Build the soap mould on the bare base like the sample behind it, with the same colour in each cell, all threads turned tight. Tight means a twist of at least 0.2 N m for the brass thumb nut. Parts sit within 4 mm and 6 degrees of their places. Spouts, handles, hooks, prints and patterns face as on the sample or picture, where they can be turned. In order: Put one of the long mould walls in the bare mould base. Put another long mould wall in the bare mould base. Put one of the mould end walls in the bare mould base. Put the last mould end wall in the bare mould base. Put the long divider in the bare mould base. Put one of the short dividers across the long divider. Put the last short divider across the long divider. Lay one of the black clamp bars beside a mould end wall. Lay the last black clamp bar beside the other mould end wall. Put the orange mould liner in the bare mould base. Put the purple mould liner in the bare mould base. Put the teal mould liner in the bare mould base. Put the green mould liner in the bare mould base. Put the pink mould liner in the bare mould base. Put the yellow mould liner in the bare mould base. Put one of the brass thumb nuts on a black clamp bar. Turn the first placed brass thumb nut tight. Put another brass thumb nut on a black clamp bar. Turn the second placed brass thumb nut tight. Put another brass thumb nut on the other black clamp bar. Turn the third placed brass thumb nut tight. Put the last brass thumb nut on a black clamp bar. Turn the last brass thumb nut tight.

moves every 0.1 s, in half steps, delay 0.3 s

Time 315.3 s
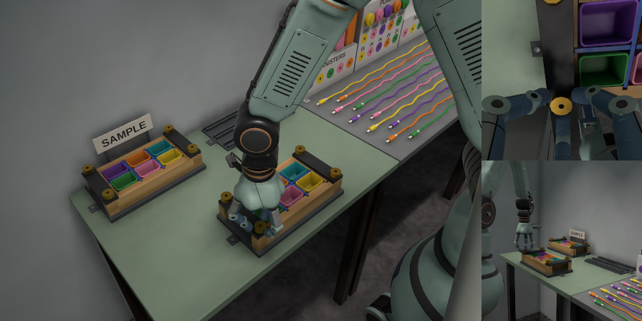C542 R504657381501600500599499512032t500475646i521511646m480513646e548520374

R500502500500462500500t500497500m498501500
R500500500500454500500
R500500500500450500500
R500500500500452500500
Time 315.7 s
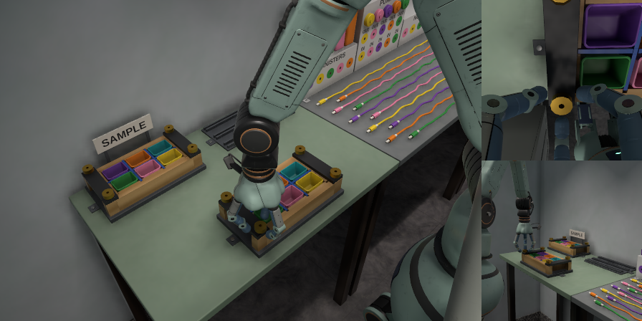C542 R504657381501600500598499521041t500472646i525514646m476515646e548520374

R500500500500450500500
R500500500500450500500
R500500500500464500500
R500500500500484500500
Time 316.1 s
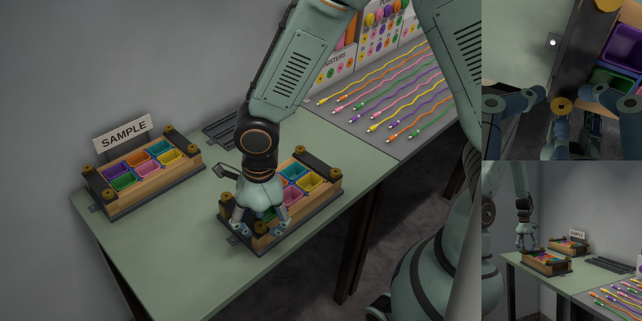C542 R504657381501600500584499555043t500471647i526515646m475515646e548520374

hold
Rt500501500
Rt500505500i497498500m503498500
hold
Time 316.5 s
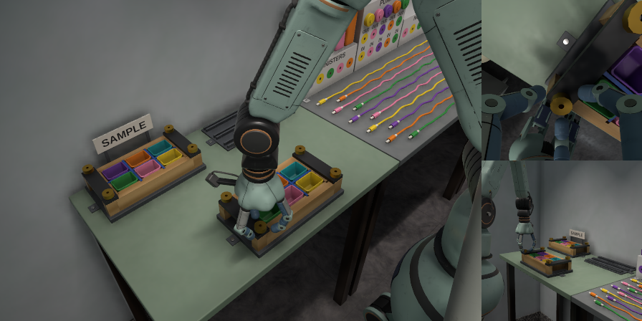C542 R504657381500600500567499574043t500471647i526515646m475515646e548520374

Rt500505500i497498500m504498500
Rt500505500i497498500m504498500
Rt500505500i497498500m504498500
Rt500505500i497498500m504498500
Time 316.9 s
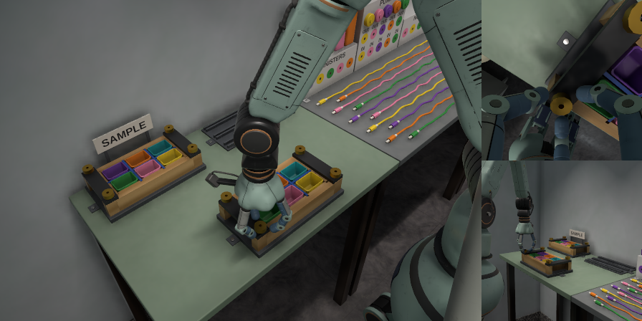C542 R504657381500600500567499574036t500475647i524513646m477513646e548520374

Rt500505500i497498500m504498500
Rt500501500i497498501m504498501
Rt500499499i496498500m504497500
Ri496498500m499500500
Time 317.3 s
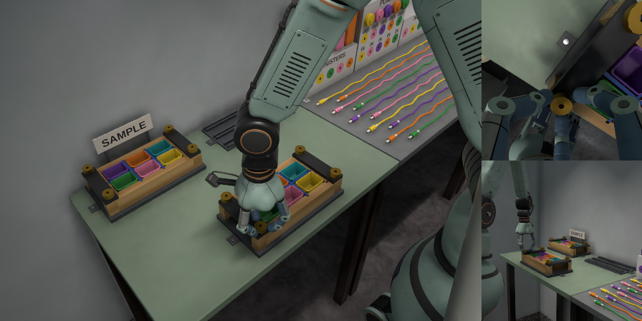C542 R504657381500600500567499574027t500480647i520511646m482511646e548520374

Ri495498500
Ri499500500m502499499
Rt500512495i486492492m517490491
Rt500518491i478488485m525486485
R500500500500506500500t500515493i481489488m521488488
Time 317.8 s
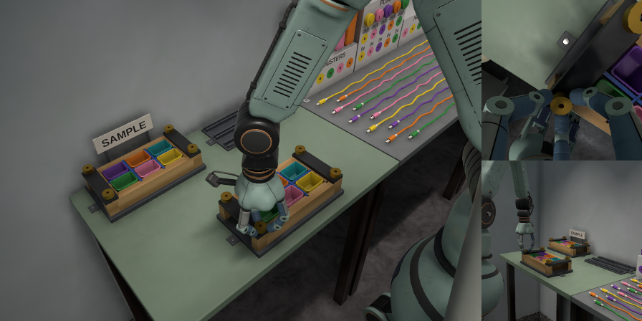C542 R504657381500600500567499574024t500479646i516509647m482510647e548520374

R500500500500518500500t500517492i478488486m524486485
R500498500500524500500t500520489i475486482m527484481
R500498500500524500500t500521489i473487482m527483481
R498500499500524500500t500524486i469486478m529481477
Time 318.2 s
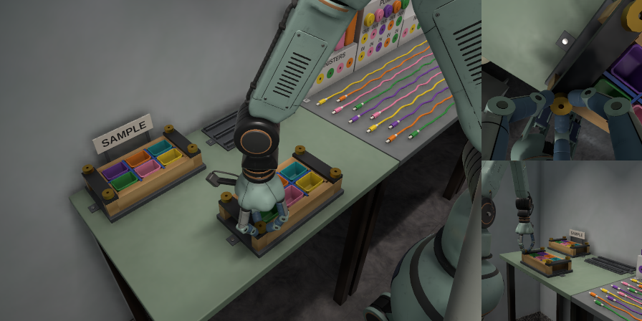C542 R504658381501600500570499572019t500482645i515508646m485509646e548520374

R498498499500526500500t500526484i466485474m531478474
R499498502500526500500t500528483i463484471m532476471
R499498502500524500500i462486471m531474471
R499498502500520500500m530473471
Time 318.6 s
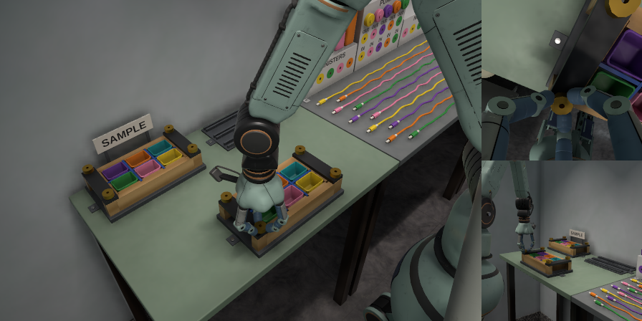C542 R504658381501600500582499557019t500482645i517506646m488511646e548520374

Rt500525486i465490476m527473475
Rt500520489i470494482m522475480
Rt500523486i467493478m525472476
Rt501525485i465490475m529472472
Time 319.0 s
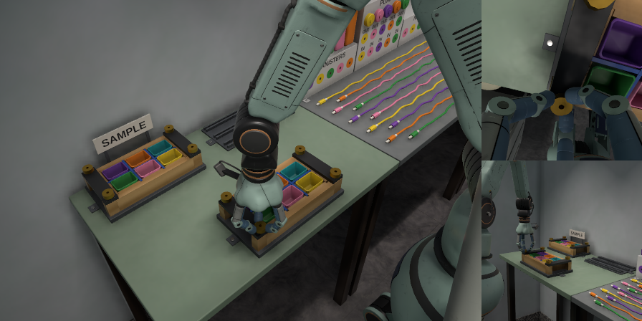C542 R504658381501600500590499544018t500483645i516504645m489513646e547520375

Rt500513494i482494491m516487490
Rt500499500i500500501m500500501
Rt500498500i502501500m498501500
Rt500496500i503502500m496501500
Rt500493500i505505499m492502499
Rt500493501i505507500m491501500
Rt500497501i503506501m493499500
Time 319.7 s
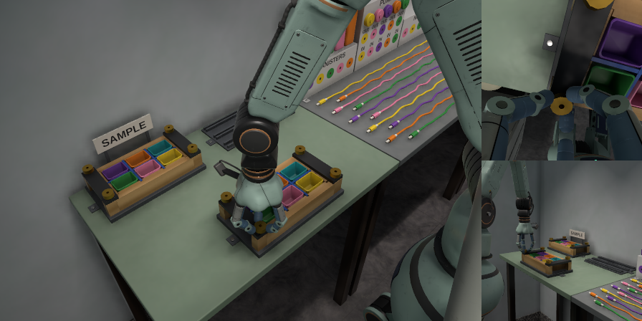C542 R504657381501600500590499544022t500481646i518505646m487515647e548520374

R501492498i501504501
R501480498500498500500t500498500i502503500m498499500
R500464503500486500500t500486500i512508500m488506500
R498448509500464500500t500474500i522513500m478512500
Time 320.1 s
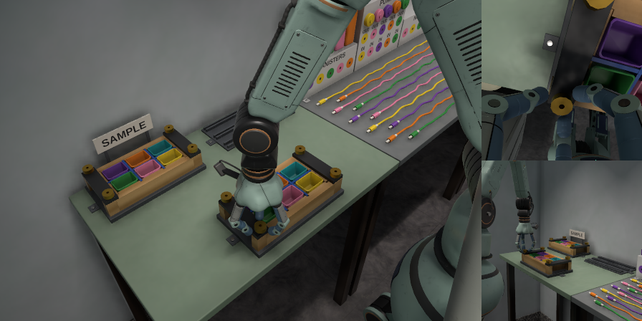C542 R504657381501600500590499544036t500474646i523511646m478515646e548520374

R497446513500442500500t500477500i520512500m480511500
R496454515500424500500
R494460516500416500500
R494460516500412500500t500499500
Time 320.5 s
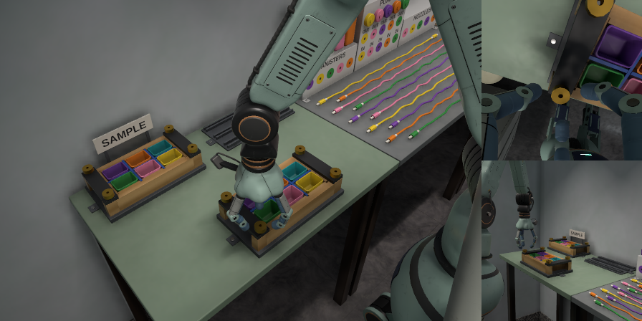C542 R504650381501600500583499555061t500460647i533519647m467520647e554516373

R496460517500410500500
R496462517500412500500m499500500
R494462516500412500500
R494462516501414498500
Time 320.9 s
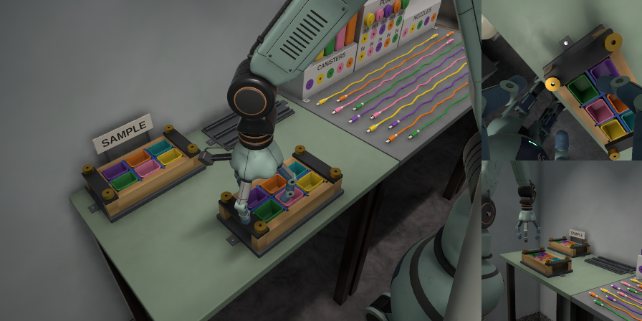C542 R503640385500600500536500593089t500447647i545526646m455526647e560513372

R496466515501422498500
R495472512498436499500
R498484509498454499500
R499496507500468500500
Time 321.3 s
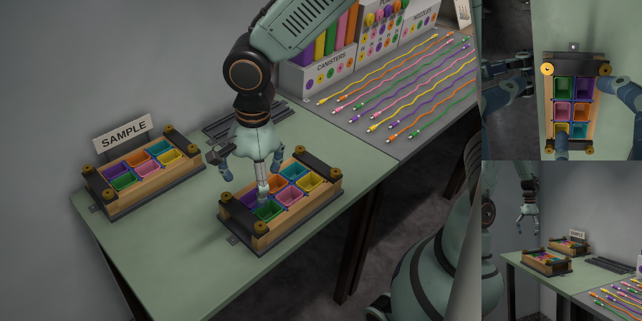C542 R502632388500600500471500596089t500447647i546526646m454526647e565511371

R500502503500482500500
hold
hold
hold
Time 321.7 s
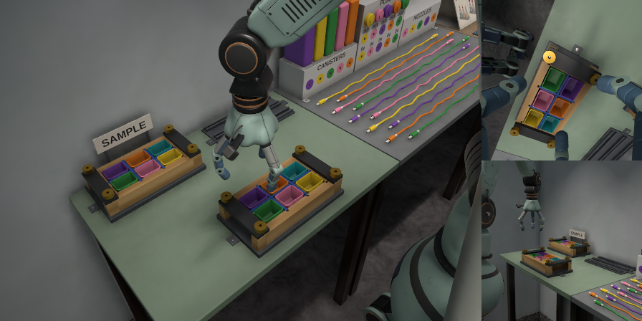C542 R502628391500600500437500578089t500447647i546526646m454526647e567511371

hold
hold
hold
hold
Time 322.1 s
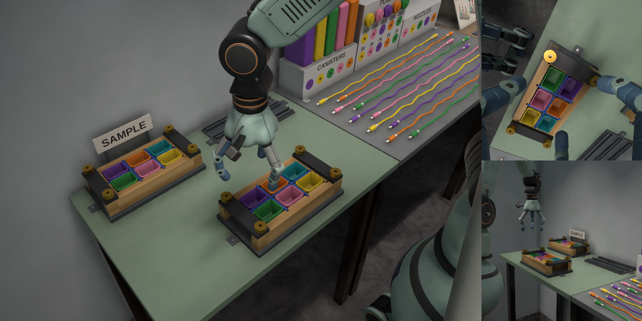C542 R502628391500600500435500576089t500447647i546526646m454526647e566511371

hold
hold
hold
hold
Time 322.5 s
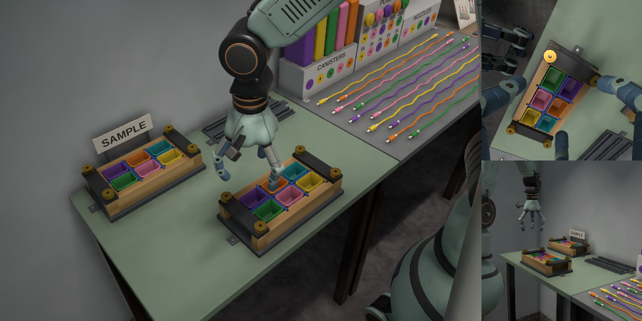C542 R502628391500600500435500576089t500447647i546526646m454526647e566511371

done
